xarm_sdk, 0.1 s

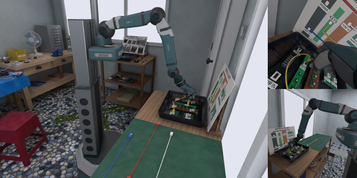R 644 -114 842, 9 7 -99, 94 -33 6, 1, tips 17 35 124, 16 57 126, 7 45 63. Base. Camera 308 -1079 1358, -5 91 -42, 100 6 2
arm.set_servo_cartesian([643.8, -113.7, 842.2, 176.4, -5.4, 70.7])
arm.set_gripper_position(13)
arm.move_thumb(16.9, 34.8, 124.4)
arm.move_index(15.8, 57.3, 125.7)
arm.move_middle(6.7, 45.2, 62.6)
base.move(0.0, 0.0, 0.0)

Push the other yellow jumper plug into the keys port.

arm.set_servo_cartesian([641.2, -119.0, 842.9, 176.4, -5.4, 70.0])
arm.set_gripper_position(4)
arm.move_thumb(17.7, 48.7, 120.1)
arm.move_index(18.0, 42.9, 120.5)
arm.move_middle(6.6, 45.2, 62.5)
